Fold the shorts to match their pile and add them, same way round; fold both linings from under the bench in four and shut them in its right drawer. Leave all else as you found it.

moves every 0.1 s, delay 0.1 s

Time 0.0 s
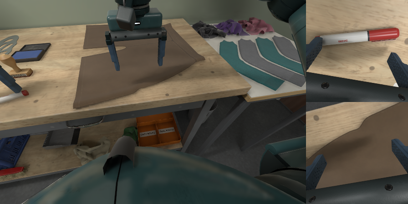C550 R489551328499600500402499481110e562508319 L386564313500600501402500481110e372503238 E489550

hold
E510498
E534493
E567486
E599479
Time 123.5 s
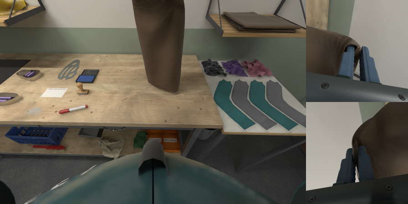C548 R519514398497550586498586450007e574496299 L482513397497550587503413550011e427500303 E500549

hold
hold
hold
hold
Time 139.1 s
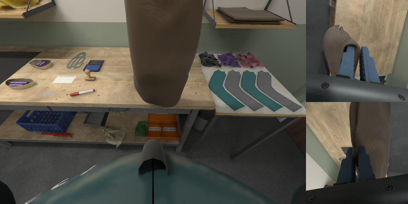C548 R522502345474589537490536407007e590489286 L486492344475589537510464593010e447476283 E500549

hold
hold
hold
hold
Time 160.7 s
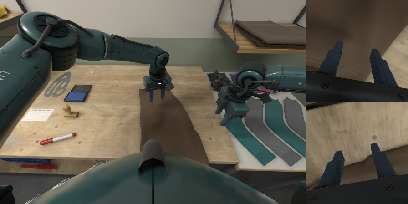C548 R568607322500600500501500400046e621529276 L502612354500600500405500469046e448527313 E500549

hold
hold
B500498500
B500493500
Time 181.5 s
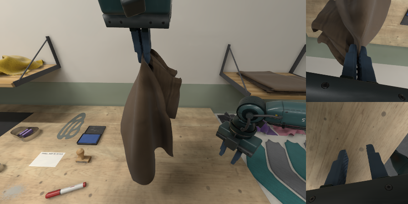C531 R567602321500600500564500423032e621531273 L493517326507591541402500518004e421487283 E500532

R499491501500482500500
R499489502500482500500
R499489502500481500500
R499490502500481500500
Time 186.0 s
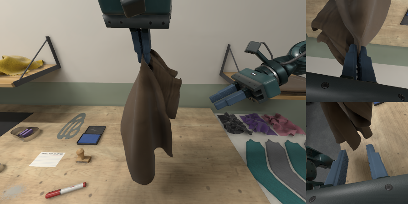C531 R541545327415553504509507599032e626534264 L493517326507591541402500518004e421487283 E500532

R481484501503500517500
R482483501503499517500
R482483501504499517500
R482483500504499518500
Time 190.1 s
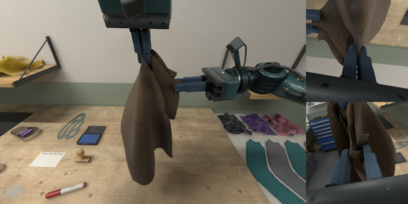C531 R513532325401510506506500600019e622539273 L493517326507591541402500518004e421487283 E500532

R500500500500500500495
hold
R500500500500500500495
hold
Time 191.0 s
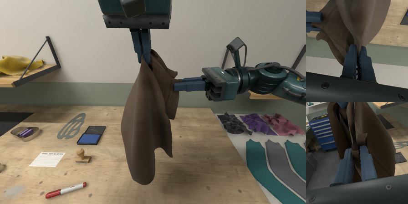C531 R513532325401510506506500600012e622539273 L493517326507591541402500518004e421487283 E500532

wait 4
R501496500 L501507500
R502491500 L502516500
R503489500 L503520500e497503502
R503489500 L503519500
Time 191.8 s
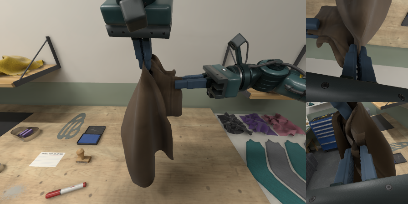C531 R513529325401510506506500600012e622538273 L494523326507591541402500517004e420488284 E500532

R504489500 L503519499
R503490500 L503520499
R503490500 L503520500
R502490500 L502518500
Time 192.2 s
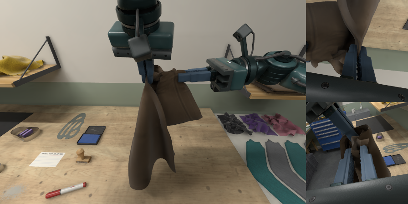C531 R515525325401510506506500600012e622537272 L495531326507591541402500517004e420490285 E500532

R502494500 L501511499
hold
hold
hold
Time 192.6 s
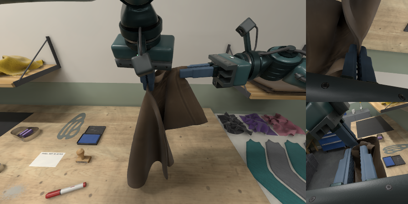C531 R515523325401510506506500600012e622536272 L496535326507591541402500518004e419492287 E500532

hold
L500500500500500500536
hold
hold
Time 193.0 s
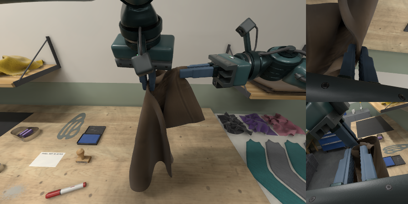C531 R515523325401510506506500600012e622536272 L496535326507591541402500517017e419492287 E500532

hold
hold
hold
L498499499
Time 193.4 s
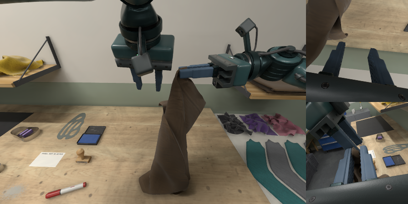C531 R515523325401510506506500600012e622536272 L496535326507591541402500517040e419492287 E500532

L490495495
L481490491
L476488488e478497486
L475490488500501500500
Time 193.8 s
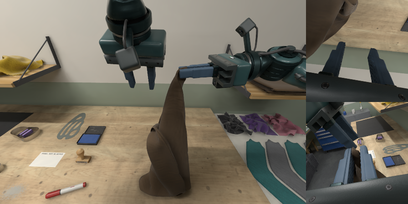C531 R515523325401510506506500600012e622536272 L489531323507591542402500518040e413491283 E500532

L470498490501505500500
L465506492502510499500
L462509493502512499500
L461509493502511499500
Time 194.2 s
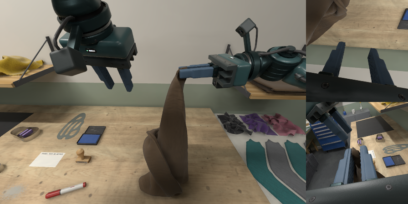C531 R515523325401510506506500600012e622536272 L474532319514589543405500530040e396498277 E500532

L462508492503511499500e459526476
L463509492502512499500
L462509492502512499500
R499499500 L465508493502510500500
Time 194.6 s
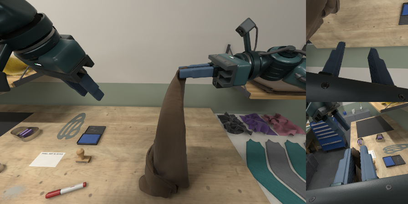C531 R515523325401510506506500600012e622536272 L460536316522587544410501544040e383507270 E500532

L480504496501506500500
L495501498
L501500500
hold
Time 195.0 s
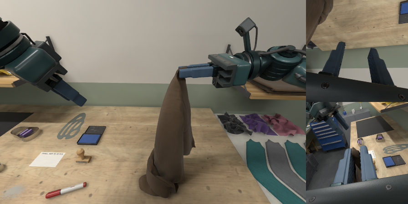C531 R515523325401510506506500600012e622536272 L453537315526586543414500551040e375516263 E500532

hold
hold
hold
hold
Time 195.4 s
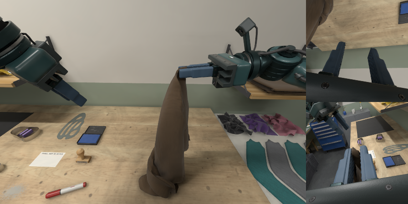C531 R515523325401510506506500600012e622536272 L453537315525587543414500551040e375516263 E500532

hold
hold
hold
hold
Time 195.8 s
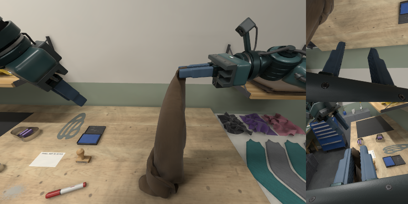C531 R515523325401510506506500600012e622536272 L453537315525587543414500551040e375516263 E500532

hold
hold
hold
hold
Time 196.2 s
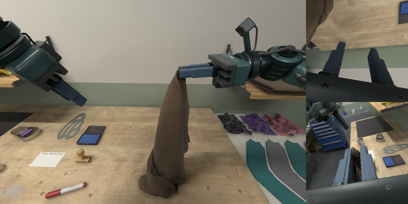C531 R515523325401510506506500600012e622536272 L453537315525587543414500551040e375516263 E500532

hold
hold
hold
hold
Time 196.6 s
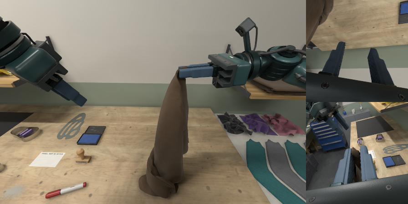C531 R515523325401510506506500600012e622536272 L453537315525587543414500551040e375516263 E500532

hold
hold
R501495499500499495500
R503490499500499489500
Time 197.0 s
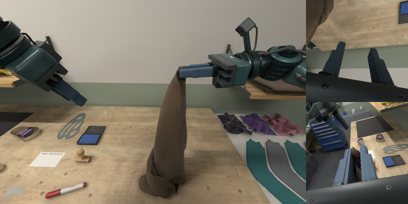C531 R515523325401511505506500600012e622536272 L453537315525587543414500551040e375516263 E500532

R504488500500500486500
R504489500499500485500
R504488500499499485500
R504488499500499486500e490474503
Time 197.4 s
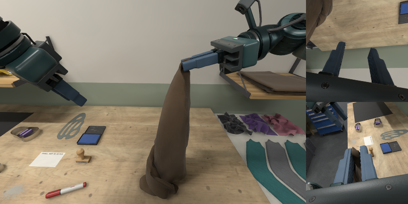C531 R517518325406534504504500600012e618525274 L453537315525587543414500551040e375516263 E500532

R504488499500499486500
R505488499500499486500
R505488499500499486500
R505488499500499486500
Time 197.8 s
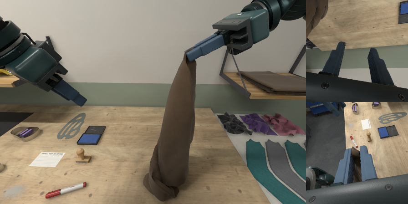C531 R519513324415553502502499600012e613515276 L453537315525587543414500551040e375516263 E500532

R505488499499500486500
R505488499499500486500
R505488500500499486500
R505488500500499486500
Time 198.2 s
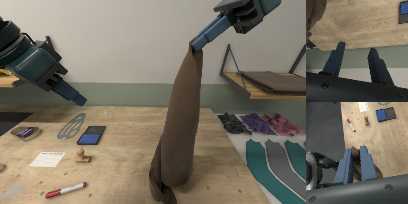C531 R521508324429570501502500600012e606506278 L453537315525587543414500551040e375516263 E500532

R505487499500499486500
R505488499500500486500
R504492500500505490500
R502496501500510494500
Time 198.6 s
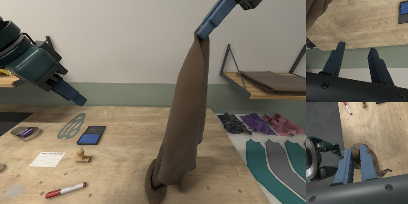C531 R524503324443582502504500600012e599498278 L453537315525587543414500550040e375516263 E500532

R502497500500513495500
R502497500500513495500
R501497500500513496500e498489490
R502497501500513496500
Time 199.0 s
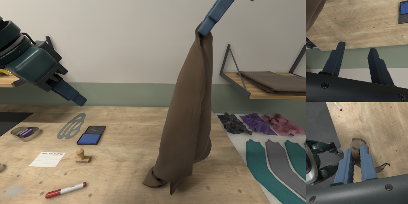C531 R524502324451586512523499597012e598494275 L453537315525587543414500551040e375516263 E500532

R502497501500513496500
R502498500500513496500
R502498500500513495500
R502497500500513495500
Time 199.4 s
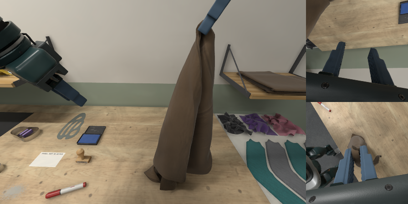C531 R525502324460589521542497591012e596490272 L453537315525587543414500551040e375516263 E500532

R502497500500513496500
R503497500500513496500
R503497500500513495500
R502497499500513495500
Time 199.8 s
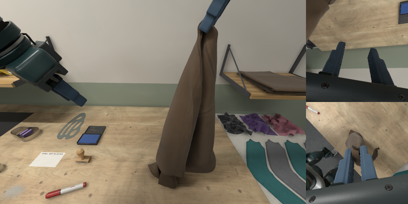C531 R526501325469591527557495582012e594487270 L453537315525587543414500551040e375516263 E500532

R502497499500513496500e491489491
R502497499500513496500
R503497500500513495500
R503497500500512495500
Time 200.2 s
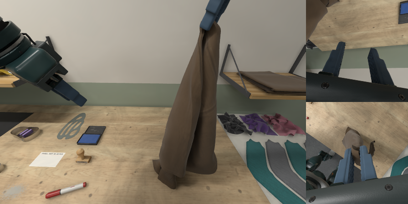C531 R527500324483593532573490568012e589482266 L453537315525587543414500551040e375516263 E500532

R503496499501512496500
R503497499501513496500
R503497498500513495500
R502497499500513496500
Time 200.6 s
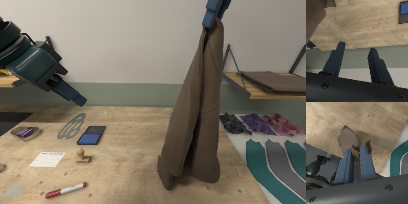C531 R528499324495594534584485553012e584478264 L453537315525587543414500551040e375516263 E500532

R501498500500513499500
R501499500500512503500
R501499499500507503500
hold
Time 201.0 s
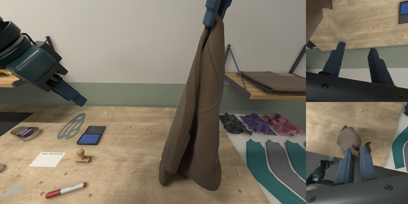C531 R529498324500594534591486539011e582477263 L453537315525587543414500551040e375516263 E500532

hold
R499500500500500500500
hold
hold
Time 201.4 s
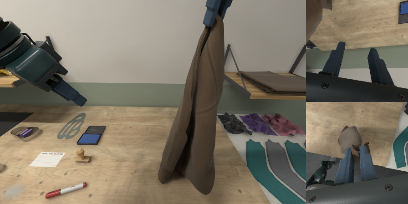C531 R529498324500594535591486538011e582477263 L453537315525587543414500551040e375516263 E500532

R500499500500505502500
R500499500500511505500
R500499500501513505500e499497493
R501499500501513505500
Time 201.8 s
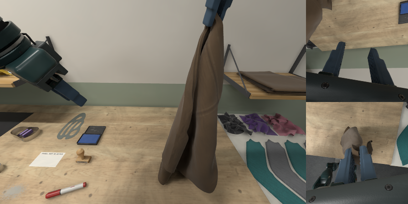C531 R529498324499594534595491528011e582477263 L453537315525587543414500551040e375516263 E500532

R501499499501512505500e502501499
R500500500500512506500
R501500501500513506500e503502503
R501499501501513505500
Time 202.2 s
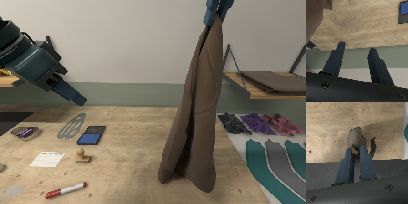C531 R529498324498594535600500507004e583477262 L453537315525587543414500551040e375516263 E500532

R501499500501512505500
R500499499501513505500
R500499499500513505500e501501500
R500499500500513505500e503503504
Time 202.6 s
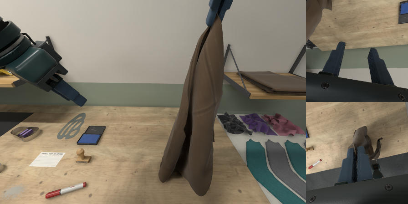C531 R529498324498593537599507488004e583477261 L453537315525587543414500551040e375516263 E500532

R501499501500513505500
R501500500501512505500
R500499500501512505500
R500499500501513506500e502502501
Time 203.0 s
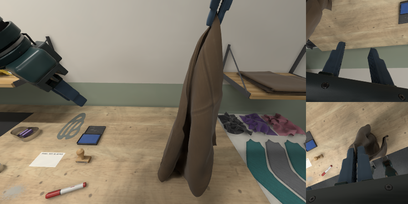C531 R529499324498593537595514472004e584477262 L453537315525587543414500551040e375516263 E500532

R500499500500513506500
R501500500500513505500e502502502
R501499500501513505500
R501499500501512505500
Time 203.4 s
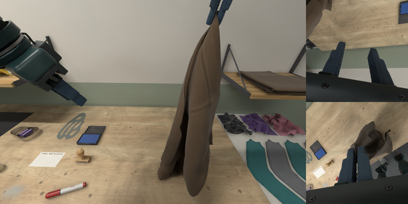C531 R529499325498592538584522451004e585478262 L453537315525587543414500551040e375516263 E500532

R501499500500512505500
R500499500500513505500e501501501
R500499500501513505500
R501500500501512505500e502502502
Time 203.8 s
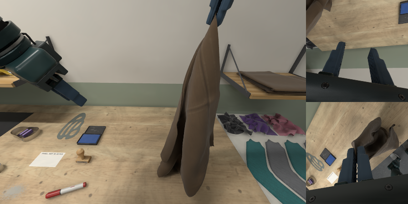C531 R530498325498592539572529437004e585478262 L453537315525587543414500551040e375516263 E500532

R501499500501513505500
R501499500500513506500
R500499500500513506500
R501500500501513505500
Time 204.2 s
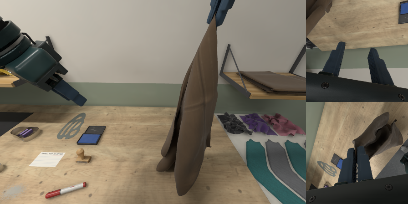C531 R530498325498592540555534424004e585478261 L453537315525587543414500551040e375516263 E500532

R500500500501512505500e501500500
R500499500501512505500e502503504
R501499500500513505500
R501499500500513505500
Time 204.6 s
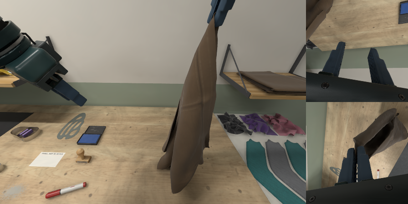C531 R530498325499591541537538415004e586478262 L453537315525587543414500551040e375516263 E500532

R500499500501512505500
R500500500501512505500
R501500500500513506500e502501501
R501499500500513506500e503503505
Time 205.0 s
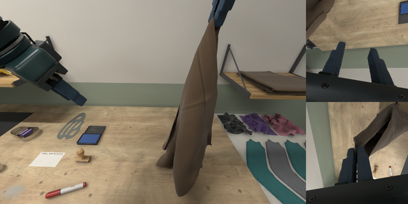C531 R531498325499591542517541410004e586478261 L453537315525587543414500551040e375516263 E500532

R501499500501513505500
R501499500501512504500
R500499499500507503500
hold
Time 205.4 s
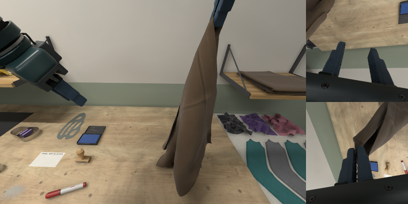C531 R531498325500591542500542409004e586478262 L453537315525587543414500551040e375516263 E500532

hold
hold
hold
hold
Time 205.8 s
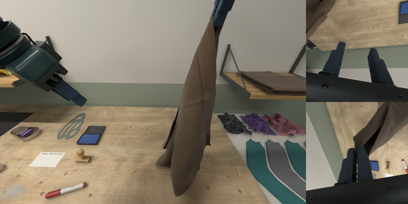C531 R531498325500591542500542409004e586478262 L453537315525587543414500551040e375516263 E500532

hold
hold
hold
hold
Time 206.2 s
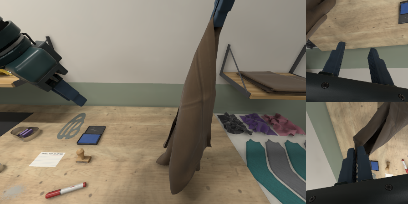C531 R531498325500591542500542409004e586478262 L453537315525587543414500551040e375516263 E500532

hold
hold
hold
hold
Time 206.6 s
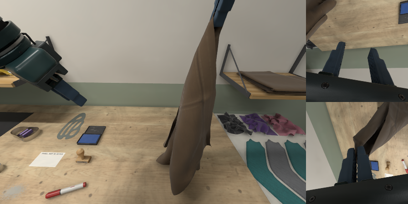C531 R531498325500591542500542409004e586478262 L453537315525587543414500551040e375516263 E500532

hold
hold
hold
hold
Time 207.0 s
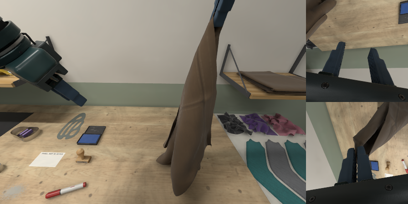C531 R531498325500591542500542409004e586478262 L453537315525587543414500551040e375516263 E500532

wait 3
R501490504506500500500
R502480507511500500500
R502476507513500500500e503500496
R502476508513500500500e504503501
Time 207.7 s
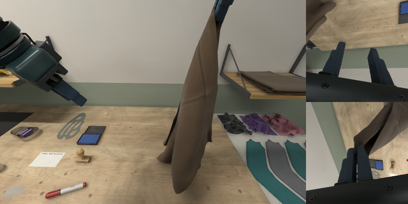C531 R532493327500586551500551414004e586478260 L453537315525587543414500551040e375516263 E500532

R502477509513500500500e505504503
R502477509513500500500e504503503
R502476508513500500500e503501500
R502476507513500500500e503502500
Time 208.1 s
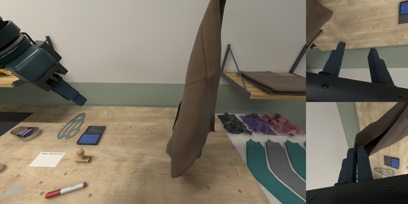C531 R532483331500575566500566425004e588479261 L453537315525587543414500551040e375516263 E500532

R502476507513500500500e504503502
R502476508513500500500e503502501
R502476508513500500500e503502501
R502476507513500500500e503503503
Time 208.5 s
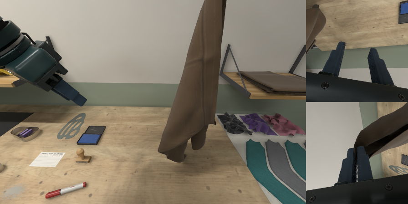C531 R534473334500561580500580439004e589480262 L453537315525587543414500551040e375516263 E500532

R502476506513500500500e503503503
R502475507513500500500e503503503
R502476507513500500500e503504505
R502476507513500500500
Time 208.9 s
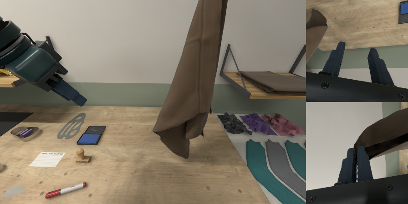C531 R535463337500545589500589455004e590481264 L453537315525587543414500551040e375516263 E500532

R502476506514500500500
R502475506514500500500
R502475506513500500500
R502477506512500500500
